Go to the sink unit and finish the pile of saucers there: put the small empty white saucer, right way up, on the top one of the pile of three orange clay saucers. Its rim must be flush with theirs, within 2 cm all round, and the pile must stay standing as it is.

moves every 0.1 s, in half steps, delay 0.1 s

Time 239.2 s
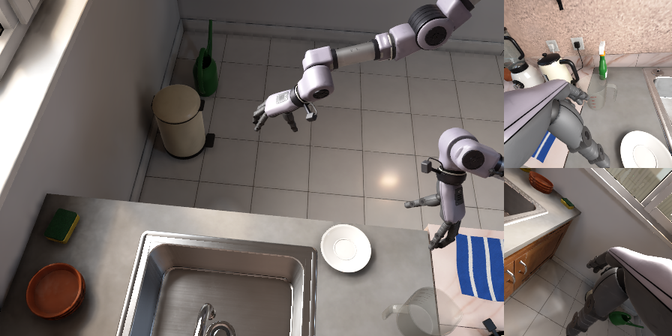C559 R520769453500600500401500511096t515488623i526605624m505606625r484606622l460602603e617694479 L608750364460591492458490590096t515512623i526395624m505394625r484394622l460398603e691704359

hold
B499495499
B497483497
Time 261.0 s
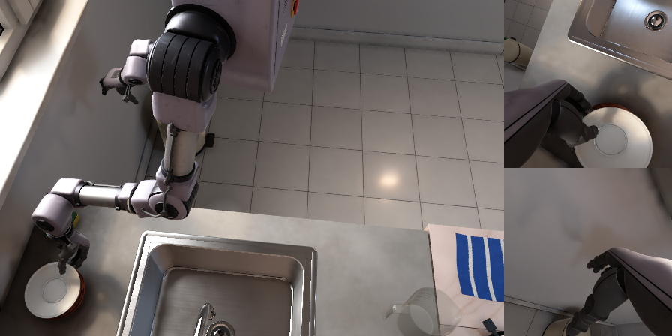C559 R385794506497598518407491536096t515488623i526605624m505606625r484606622l460602603e484713489 L375788349459570442459429443019t515470624i522436626m505436625r489460566l473462559e457713367

L519494521t500503500i500498499m500486503
L517476521500500498500t500506500i501494499m500487501
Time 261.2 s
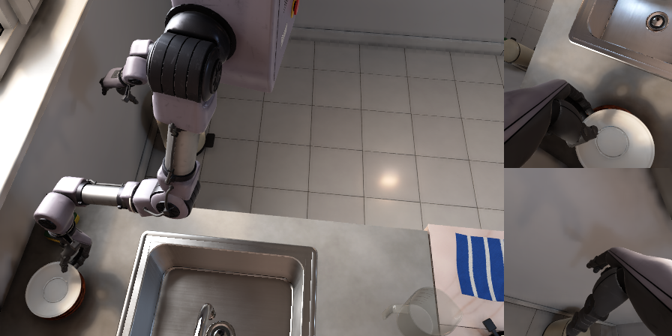C559 R385794506497598518407491536096t515488623i526605624m505606625r484606622l460602603e484713489 L376788351459570442459429443020t515470624i522437625m505433626r489460566l473462559e458713367

L515456523504500496500t500510500i501490500m500497498
L517442525512498493500t500511500i501488501m500498498
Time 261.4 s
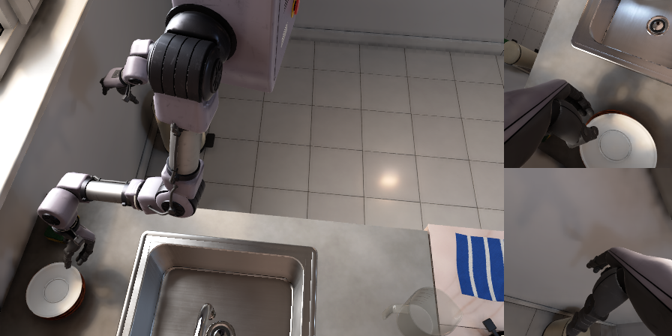C559 R386794506497598518407491536096t515488623i526605624m505606625r484606622l460602603e484713489 L378786354459570442459429443028t515472624i522435624m505423628r489460566l473462559e461714368

L519434525519498489500t500512500i501488501m500497498
L515438523521500485500t500512500i501489500m500493499
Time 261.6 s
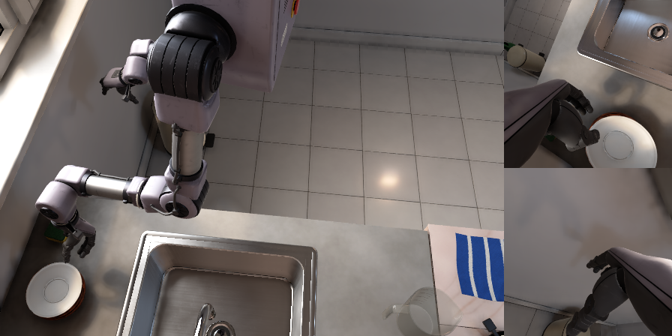C559 R385794506497598518407491536096t515488623i526605624m505606625r484606622l460602603e484713489 L380780357461574445457433440038t515478624i523428625m505422626r489460566l473462559e463714367

L511450519523500483500t500512500i501489500m500490499
L507458514523500483500t500512500i501489500m500489500
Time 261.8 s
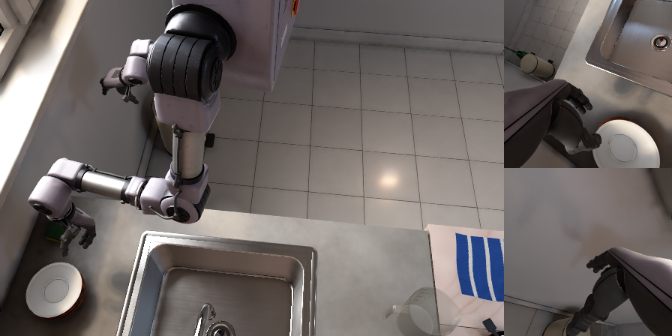C559 R385794506497598518407491536096t515488623i526605624m505606625r484606622l460602603e484713489 L382773359465580451454440435051t515485624i523420625m505419625r489460566l473462559e463713364

L505466510519500485500t500512500i501489500m500489500
L504476508515498489500t500512500i501489500m500489500
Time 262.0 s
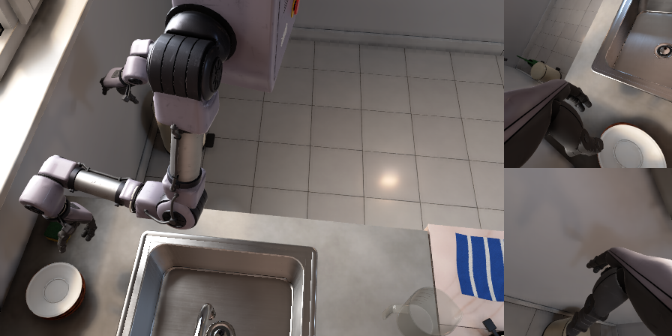C559 R385794506497598518407491536096t515488623i526605624m505606625r484606622l460602603e484713489 L383769361470586458450448430065t515492624i524414625m505412625r489460566l473462559e461712360

L504486506512498493500t500511500i501492501m500489500
L502492502t500511499i501492500m500489500
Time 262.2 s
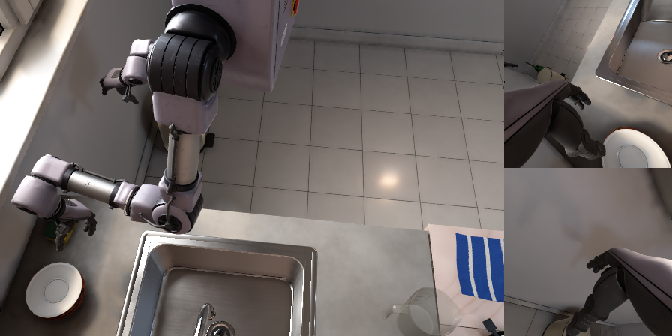C559 R385794506497598518407491536096t515488623i526605624m505606625r484606622l460602603e484713489 L384766363474589463448454428079t515500624i525407625m505405625r489460566l473462559e460711357

L500498500502500498500t500509499i501494500m500492500
Li501494499
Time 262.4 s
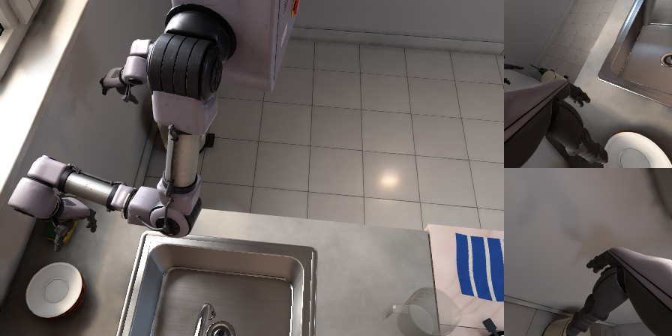C559 R385794506497598518407491536096t515488623i526605624m505606625r484606622l460602603e484713489 L384765363475590465448457426092t515507624i525401626m505398625r489460566l473462559e459710355

Li500496499m500498500
Li500498499
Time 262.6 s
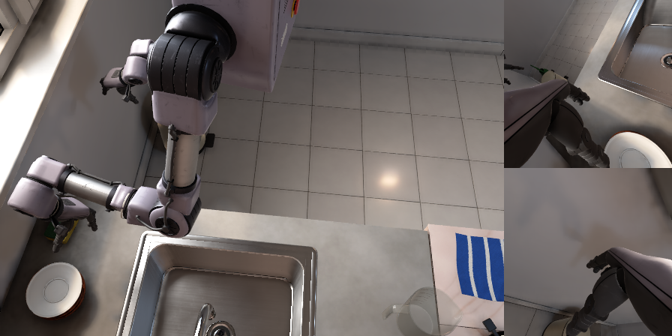C559 R385794506497598518407491536096t515488623i526605624m505606625r484606622l460602603e484713489 L384765363476591465448458426096t515512623i526397625m505394625r489460566l473462559e459710355

hold
hold
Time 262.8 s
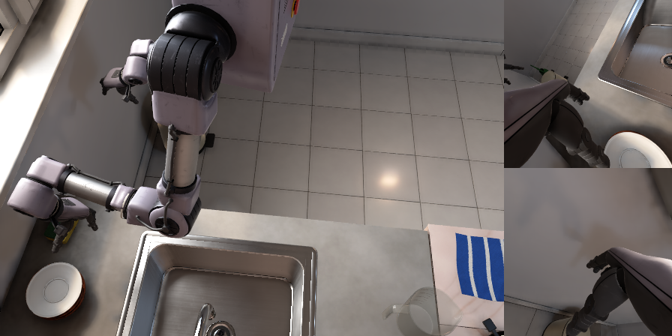C559 R385794506497598518407491536096t515488623i526605624m505606625r484606622l460602603e484713489 L384765363476591465448458426096t515513623i526396625m505394625r489460566l473462559e459710355

hold
hold
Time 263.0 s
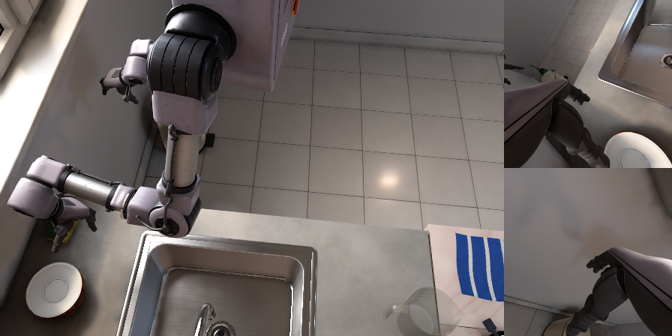C559 R385794506497598518407491536096t515488623i526605624m505606625r484606622l460602603e484713489 L384765363476591465448458426096t515513623i525399626m505394625r489460566l473462559e459710355

hold
hold
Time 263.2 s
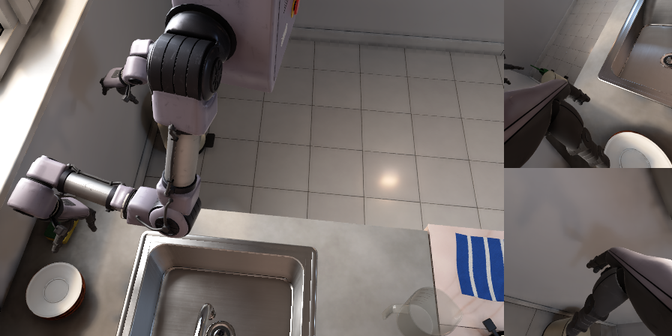C559 R385794506497598518407491536096t515488623i526605624m505606625r484606622l460602603e484713489 L384765363476591465448458426096t515513623i525399626m505394625r489460566l473462559e459710355

hold
hold
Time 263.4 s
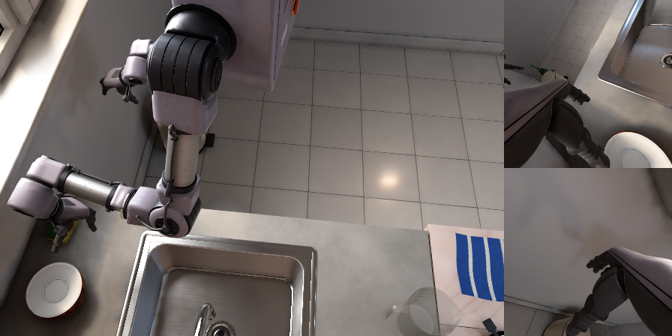C559 R385794506497598518407491536096t515488623i526605624m505606625r484606622l460602603e484713489 L384765363476591465448458426096t515513623i525399626m505394625r489460566l473462559e459710355

hold
hold
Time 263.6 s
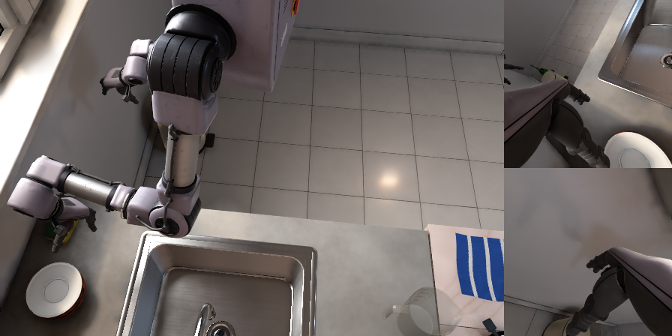C559 R385794506497598518407491536096t515488623i526605624m505606625r484606622l460602603e484713489 L384765363476591465448458426096t515513623i525399626m505394625r489460566l473462559e459710355

done
